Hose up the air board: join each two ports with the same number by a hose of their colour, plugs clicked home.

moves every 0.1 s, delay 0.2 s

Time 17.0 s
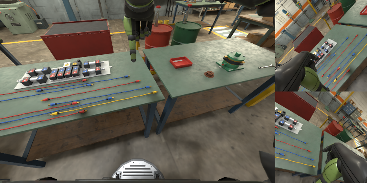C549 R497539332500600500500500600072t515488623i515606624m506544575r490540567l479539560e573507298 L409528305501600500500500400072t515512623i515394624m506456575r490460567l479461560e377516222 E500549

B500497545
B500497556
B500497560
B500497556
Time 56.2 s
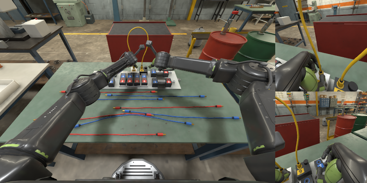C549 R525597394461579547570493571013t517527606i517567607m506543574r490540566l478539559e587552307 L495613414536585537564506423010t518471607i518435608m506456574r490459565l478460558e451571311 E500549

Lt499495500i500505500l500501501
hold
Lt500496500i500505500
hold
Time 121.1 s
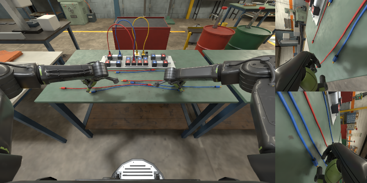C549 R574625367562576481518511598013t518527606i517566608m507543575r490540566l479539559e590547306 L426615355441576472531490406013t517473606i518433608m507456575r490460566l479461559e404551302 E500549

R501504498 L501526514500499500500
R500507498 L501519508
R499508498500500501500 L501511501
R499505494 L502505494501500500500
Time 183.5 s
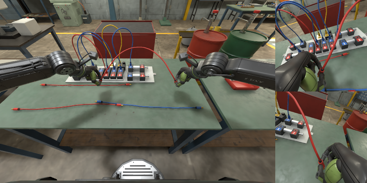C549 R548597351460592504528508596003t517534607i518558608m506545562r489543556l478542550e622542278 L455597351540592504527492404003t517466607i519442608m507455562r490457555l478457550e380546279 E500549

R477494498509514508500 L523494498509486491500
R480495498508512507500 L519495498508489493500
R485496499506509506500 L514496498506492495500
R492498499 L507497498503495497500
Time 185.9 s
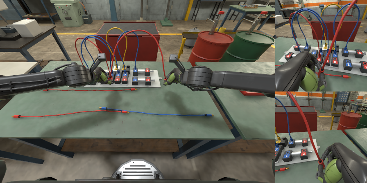C549 R538595351452584525547500588003t517534607i518558608m506545562r489543556l478542550e619545282 L465595351549584525547499412003t519467607i518442608m507455562r490457555l478458551e386549283 E500549

hold
L505495494
hold
hold
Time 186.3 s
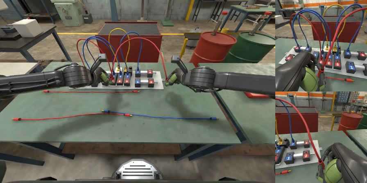C549 R538594351451583526547500588003t517534607i518558608m506545562r489543556l478542550e618546285 L465593351548584526546501411003t519467607i518442608m507455562r490457555l478458551e383549286 E500549

hold
hold
hold
hold
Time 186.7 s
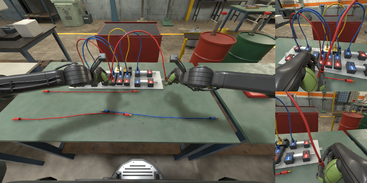C549 R538595351452584525547500588003t517534607i518558608m506545562r489543556l478542550e618545283 L465595351549584525547499412003t519467607i518442608m507455562r490457555l478458551e385549284 E500549

hold
hold
hold
hold
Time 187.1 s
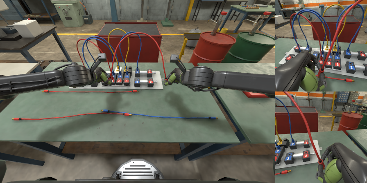C549 R538594351452584526547500588003t517534607i518558608m506545562r489543556l478542550e618545284 L465594352548584525547500412003t519467607i518442608m507455562r490457555l478458551e384549285 E500549

R501500511501498500500t501510495 L501501503501499500500t500490495i502510494
R502502525501496500500 L502502507502498500500
R503503538502494500500 L502503512502497499500
R504503547503493501500l501499501 L502504515502496499500t500491495i502509494
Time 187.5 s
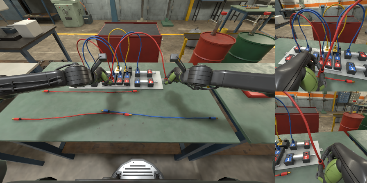C549 R538595357451584525544499590003t517534607i518558608m506545562r489543556l478542550e617546285 L466595354548583527548501412003t518467607i518442608m507455562r490457555l478458551e385550286 E500549

R505504552503493501500t501512494i502489494 L503505516503496499500
R504504552503493501500t502514492i503488492e482501519 L503505516504496499500t500491496
R503504551504493500500t502516491i503486491e477498522 L503505516504496499500
R500505550504493500500t502517490i502485490e472502525 L506506518503497500500
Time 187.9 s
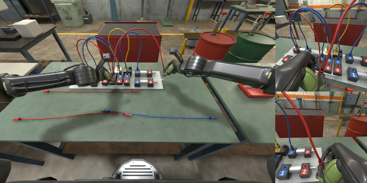C549 R539598381447582522533496594002t518534606i522558608m506545562r489543556l478542551e611548291 L467598362548581534554504416003t518467607i518442608m507455562r490457555l478458551e388552289 E500549

R492510547502495500500t503518489i500483489 L510511524502497500500
R484515541502497500500 L515514529
R478519532i504483489 L518519529t500490495i502510494e527509521
R476519524 L519519526t500488494i502511493e527509519
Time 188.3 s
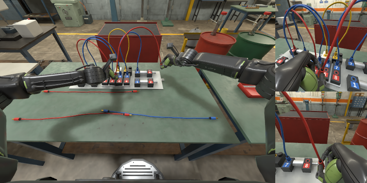C549 R535603401445581521526493596003t518534607i518558608m506545562r489543556l478542551e597550302 L472604373547580537556505418003t518467607i518442608m507455562r490457555l478458551e396556296 E500549

R476518517 L518517522t501486493i503513492e524511515
R476515512 L518514518t501485492i503515491e525511514
R478511507t501517490i503485491 L517511514t501483490i504516489e523509512
R481506505t500515491i503487492 L515506510t501481489i504518488e520505510
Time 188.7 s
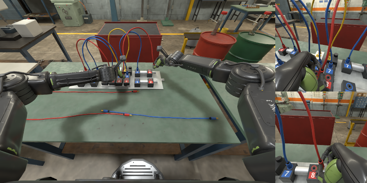C549 R525611408445581521526493596003t519534607i518558608m506545562r489543556l478542551e583556309 L481612383547580537556505417003t518467607i518442608m507455562r490457555l478458551e407560303 E500549

R485503503t500511494i502491495r500501499l500501499 L512502507t501485492i503514491
R489501501t500509495i502492496 L509500505t500490495i502510494l500499499
R494500499 L505500502t500491496i502509495
hold
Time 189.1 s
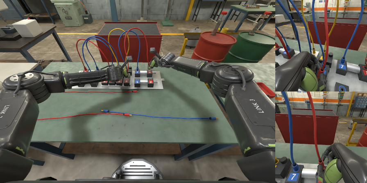C549 R519613410445581521526493596003t518534607i519558608m506545562r490543555l478542550e576558311 L485613386547580537556506418003t518467607i518442608m507455562r490457555l478458551e413561306 E500549

Ll500501501
hold
hold
hold
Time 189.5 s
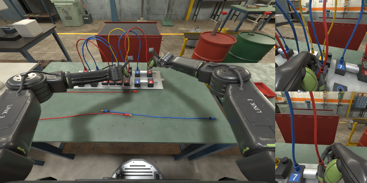C549 R519613410445581521527493596003t518534607i519558608m506545562r490544555l478543550e576558311 L485613386547580537556506418003t518467607i519442608m507455562r490457555l478458551e414562306 E500549

R499498498
R499497497
hold
hold
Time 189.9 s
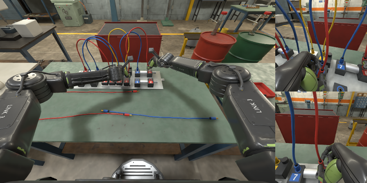C549 R518613410445581521527493596003t518534607i519558608m506545562r490544555l478543550e576558311 L485613386547580537556506418003t518467607i519442608m507455562r490457555l478458551e414562306 E500549

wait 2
R503500497 L501500497
R505501495 L502501495
R505502495 L501503495
R503504497 L499505497
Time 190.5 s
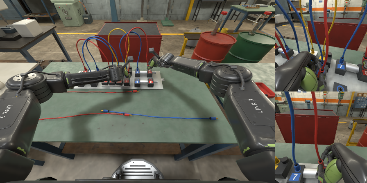C549 R520613410446581521527493596003t518534607i519558608m506545562r490544555l478543550e577558311 L486614386547580538556506418003t518467607i519442608m507455562r490457555l478458551e414562306 E500549

R502506498t501508496l501499501 L498506498
R501506498 L497506499
R502504498 L496504498
R503502498i500493496 L496501498
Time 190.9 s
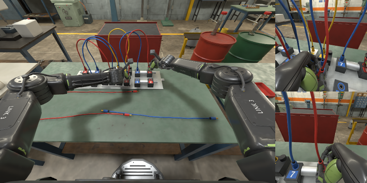C549 R521616409445581521526493596003t519534607i519558608m506545562r490544555l478542551e577559311 L485617385547580538556506418003t518467607i519442608m507455562r490457555l478458551e413564306 E500549

R505502498t500510495i501491495 L495501498
R505502499t500511494i501490494 L494502498t500489495i501511494
R504502498t500513493i502488493 Lt500488494i502512493
Rt500515492i503487492 Lt501486493i503513492
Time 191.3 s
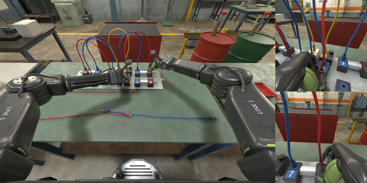C549 R522616410445581521526492596003t519534606i518558608m506545562r490544555l478542551e578560311 L483617385547580538556506418003t518467607i518442608m507455562r490457555l478458551e412564305 E500549

R502502499t500516491i503485491 Lt501484491i503515490
Rt500517490i503484490 Lt501482490i503516489
hold
hold
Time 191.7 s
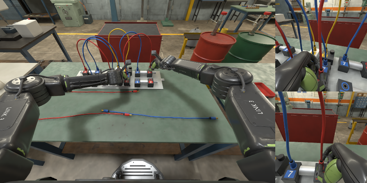C549 R522616410445581521526493596003t520534606i519558608m506545562r490544555l478542551e578560311 L483617385547580538556506418003t519467607i518443608m507455562r490457555l478458551e412564305 E500549

hold
R502504499t500520489i502482488r500500501 L500503499t501479487i504518487r500500501l501500500
R502507499499500500500t501525484i503478483 L501506499t502475483i506522483
R502510499t501525483 L501508499t502474482i506523482
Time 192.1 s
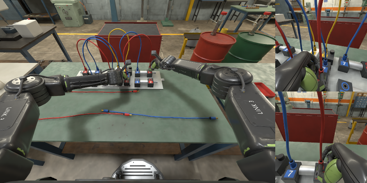C549 R522616410445581521526493596003t520534606i520558608m506545562r490544556l478542551e578560311 L483617385547580538556506418003t519467607i518443608m507455562r490457556l478458551e412564305 E500549

R502512499t501526482i504477482 L501510499
Rr500500499 L501508499499500500500e504501502
hold
R501508499
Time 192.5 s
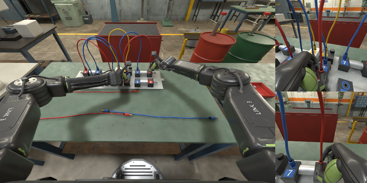C549 R522617410445581521526493596003t520534606i519558608m506545562r490543556l478542551e577561312 L483619385547580538557506418003t520467607i518443607m507455562r490457556l478458551e412565306 E500549

Lt501474482
hold
Rt500523486i504479486 Lt501477485i505520486
R501506499t499510495i501490495 L501504499t500490495i502509495
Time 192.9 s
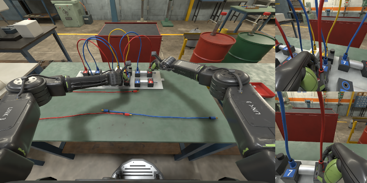C549 R522617411445581521526493596003t520534606i519558608m506545562r490543556l478542551e577561312 L483619386547580538557506418003t520467607i518443607m507455562r490457556l478458551e412565306 E500549

R501503498t500499500i500501500 L501502499t500501500i500499500
R500500498500500500500t500497500i500503500 L501501499500500500500t500503500i500497500
R500497498t500495500i500505500 L501499499t500506501i499495500
Rt500495501 Lt499505500i499494500m500501504r500502503l500501503
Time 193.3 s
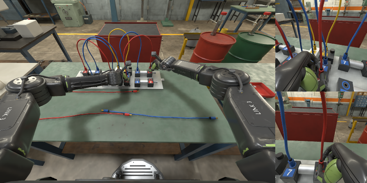C549 R522618410445581521526493596006t520532606i519560608m506545562r490543556l478542551e578561310 L483619385547580537557505418006t520469607i519441607m507455562r490457556l478458551e412564305 E500549

Rt500498500i500503500m500499502r500499501l500499501 Lt498501499m500501506r500503504
Rt499500500m500499506r500499502 Lm500500506r500503504l501502506
Rt498501499i499501500r500498506l501498505 Lm500500506r500501505
Rm500500506r500499504l501499504 Lt499499500m500501505r500500504l500500503
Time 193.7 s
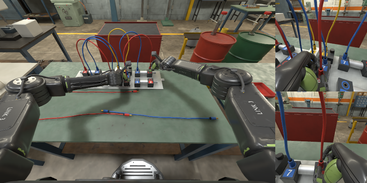C549 R522617409445581521526493596010t520529607i518564608m506544565r490542557l478541552e578561310 L483619384547580538557505418011t518472606i518435607m507456568r490460560l478460555e412564305 E500549

Rm500500506r500497504 Lm500501504r500499503l500500502
R499495498t499500500r500498504l501499503 L501495499r500500502
R498486498501500499500 L502485499m500500502r500500502
R498482498m500500502l500499502 L502480499500500501500l501500501
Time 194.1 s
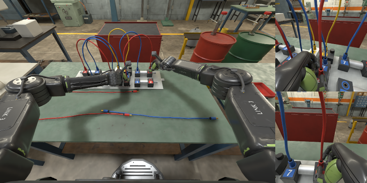C549 R522617409445581521526493596010t518529606i518564608m506544573r490539563l479539556e578560310 L483618384547580538557505418010t517471606i518435607m507457573r490460565l478461559e412564305 E500549

R499488497r500501501l500500501 L501487498
R500496498500501500500r500501501l500500501
Rr500501501
Rt500505500i501495500l500501501 Lt500495500i500504501
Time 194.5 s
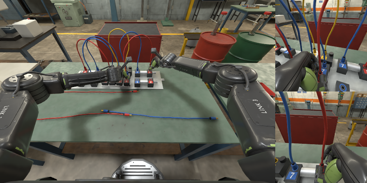C549 R522612409446581522527492596010t518529606i518564608m506544574r490540565l479538559e579558310 L484613384546580537556506418010t517471606i518435607m507457574r490460566l479461559e412562305 E500549

hold
Ri501495500 Li501505500
Rt500502500i500498500 Lt500498500
hold
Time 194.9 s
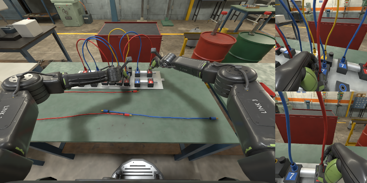C549 R522612409446581522527492596003t518534606i519560608m506544574r490540566l478539559e579558310 L484613384546580537556506418003t518466607i518439608m507457574r490460566l479461559e412562305 E500549

Rt500498500i500498500 Lt500502499i500501499
Rt501502498i501495498m500500498r500500499l501500499 Lt500498498i500505498m500500498r500500499l500500499
Rt500500499i500499500m500499500r500500501l501500500 Lt500501500i500501500m499500500r500499500l500501500
Rt500501501i500502501m500500501r500500501 Lt501496498i501504498m500500498r500500499l500500499
Ri499503501m500500501 Lt500500501i500498501m500500501r500500501l500500501
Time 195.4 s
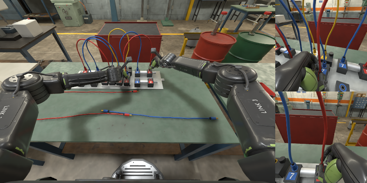C549 R522612409446581522527492596000t518535605i519556607m506543573r490540566l479539559e579558310 L484613384546580537556506418000t517465605i519443607m506457573r490460565l479461559e412562305 E500549

R500500497 L500500499
R500504497 L500504499
R500507498 L500506499
R499507499t499500500 L500506499
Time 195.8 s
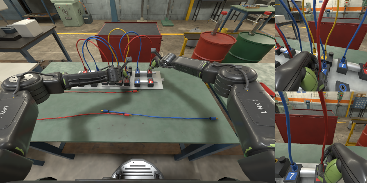C549 R522613409446581522527492596001t518535607i518559608m506544574r490540566l479539559e579558310 L484614384546580538557506418000t518465606i519442608m506457574r490460566l479461560e412562305 E500549

R499508499t499504501i501497500 L500507499t499497501i500505500
R499510499499500499500i500499500 L500509500499500501500
R499514499t499499501 L500512500t499502501i499500500e503502501
R500518499t498500499i500496498m500500499r500500499 L500517500t499498499i501503498m500500499r500500499l500500499e505504502
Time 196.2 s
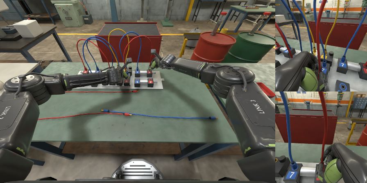C549 R521614410446581522527492596000t520539605i519559608m506543574r490540566l479539559e578559312 L484614386546580538557507418000t519463605i519443608m506457574r490460566l479461560e412563307 E500549

R501522498498500498500t498504497i501492496m500500497r500500497l500500497 L500520500498500501500t499493497i501507496m500500497r500500497l500500497
R501524498t499509496i502489495 L500522499t499489496i502511496l501500497
R501523499497500499500m500500497r500500497 L499523498t499491497m500500497r500500497
Ri502490497m500500497r500500497l501500498 Lm500500497r500500497l501499498
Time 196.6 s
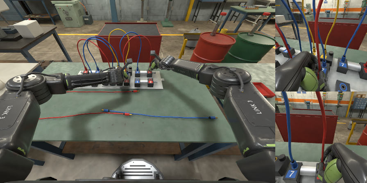C549 R521615411446581523527491596000t520538603i519558605m506544572r490540564l479539557e577560313 L484616387546580538556507418000t520461603i519443605m507456572r490460564l479461557e413563308 E500549

Rm500500497r500500497l501501498 L499519499m500500497r500500497l500500498
hold
Rm500500497r500500497l500500498 Lm500500497r500500497l500500498
hold
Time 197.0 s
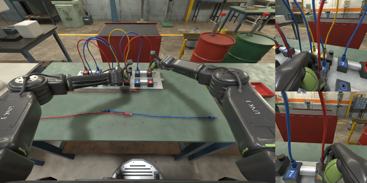C549 R521615412446581523527491596000t521539603i520558605m506544569r490540561l479540555e576561313 L484617387546580539556508418000t521461603i520443605m507456569r490460561l479460555e413564308 E500549

Rm500500497r500501497l500500498 Lm500500497r500499497l500499498
hold
R500518499m500500497l500501498 L499516500m500499497l500499498
R500512500498500499500m500501498 L499510500
R500505500499500500500t498506498i500491497m500501500l500501500 L498504500498500499500t498493498i500508497m500499500l500499500
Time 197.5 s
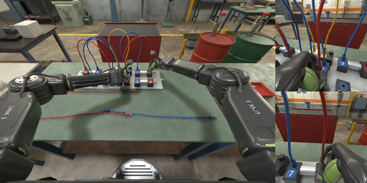C549 R521615412446581522527491596000t521539603i520558605m506544565r490541558l479540552e576561313 L484617387546580539556507418000t521461603i520443605m507456565r490459557l479460553e413564308 E500549

R500499500t497501500i499497499m500500505r500499502l500500503 L498499500t497498500i499503499m500501505r500501502l500501501
R503495499t497491502i498507501m500501507r500499506l501497505 L496495498500500499500t497508502i498492501m500502508r500500505l501502506
R508492497t497490503i498510502m500500506l501498506 L492492495t497511503i498490501m500500506r500501505l500501504
R514485493t497489503i498510502l500500503 L487486489t498511503i499490501m500500503l500501503
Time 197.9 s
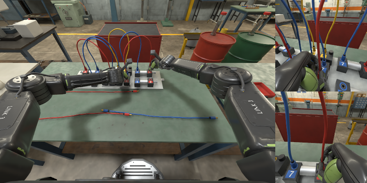C549 R521615410446581521527493596000t520537604i519557606m506544567r491540559l478541553e578559311 L484616385546580537556505417000t520463605i519443607m507456566r491460558l478460553e412563306 E500549

R519479488t499495501i499504501m500499504r500500502l500500503 L484479483t499506500i499496500m500500504r500500502l500500502e479486490
R524475482t500499500r500500502 L481475476t500501499i500499500r500500502e477484488
R527473476 L479473470r500500502l500500502e472485483
R526475467r500500502 L479476467r500500502e473488481
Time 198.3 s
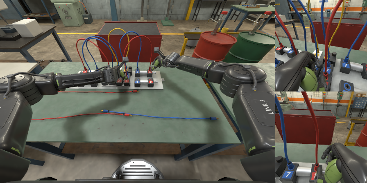C549 R528608406446581522527492596014t517526607i517567608m506544573r491540564l479539559e589554307 L478609380547580538557506418014t517474607i517433607m507457573r491460563l478461557e403558301 E500549

R522479459 L481480467l500500501e476490481
R515487452 L486487471
R505495447e532496473 L493495479
R498499446 L498499485
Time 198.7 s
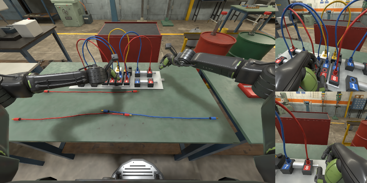C549 R540598389446581522527492596013t517527607i517567608m506544574r491540566l479539559e607548296 L469599365547580538556506418013t517473606i517433607m507457574r491460565l478461559e392553293 E500549

R496503445 L500502488499501501500
R502504448498499496500 L499503489498502505500
R511505453497497491500 L498504489497504510500
R519507464496496487500 L497505492495507513500
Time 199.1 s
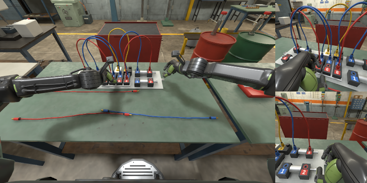C549 R540599366448583522527492596013t517527607i517567608m506544574r491540566l479539560e618548284 L468600359545582536555506417013t517473606i517433607m507457574r491460565l478461559e390553291 E500549

R524507478496496484500 L497506495494508515500
R527508489495496483500e504489493 L496506498494507516500e509488508
R528508494495497484500e502489496 L496507499494507517500e510489508
R528507495495497484500 L496506499494508516500e512489509
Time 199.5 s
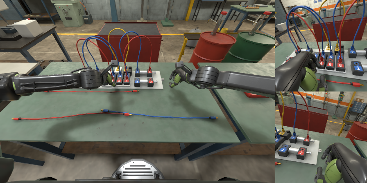C549 R551602355467593514520492598013t517527607i517567608m506544574r491540566l479539560e622546278 L466603357529592525544510411013t517473606i517433607m507457574r491460565l478461559e392550293 E500549

R528507494495496483500 L496507498494508516500
R527506493496496483500 L496506498494508516500
R527507493496497484500 L496506498494508516500
R527507494496497484500 L496507498494508516500
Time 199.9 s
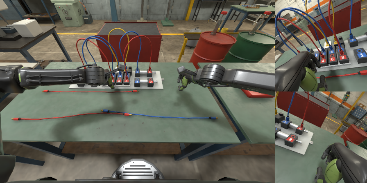C549 R562606353487599507514494599013t517527607i517567608m506544574r491540566l479539560e623543276 L463606356510598515532511406013t517473606i517433607m507457574r491460565l478461559e397545297 E500549

R527507495496497484500 L496507498495507516500
R528507495496497483500 L497507498495507516500
R528508494496496483500 L497507498494508516500
R527508494496496484500e500497500 L496508498494508517500e517493510
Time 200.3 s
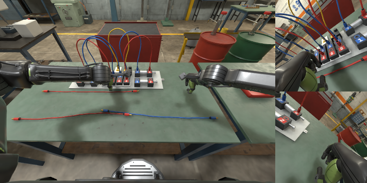C549 R577610350515599501508498600013t517527607i517567608m506544574r491540566l479539560e624542275 L461610355484599506516509402013t517473606i517433607m507457574r491460565l478461559e403543301 E500549

R527508494496497484500e499496501 L496508497494507516500e518493510
R527507494496497484500 L496507497494507516500
R527508493496497484500 L496508498494508516500
R527508493496497484500e501509500 L496508498495508516500
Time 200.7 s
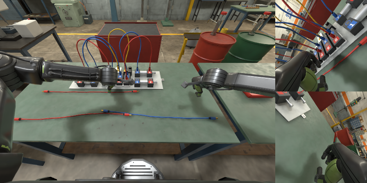C549 R589614348535594497503502600013t517527607i517567608m506544574r491540566l479539560e624542274 L459614354463593501505502400013t517473606i517433607m507457574r491460565l478461559e410541305 E500549

R527509493496497483500e501510500 L496508497495508516500
R524508494496497485500 L496507497495507514500
R518505496497497489500 L496506497496505511500
R510502497499498493500 L497503498497503507500
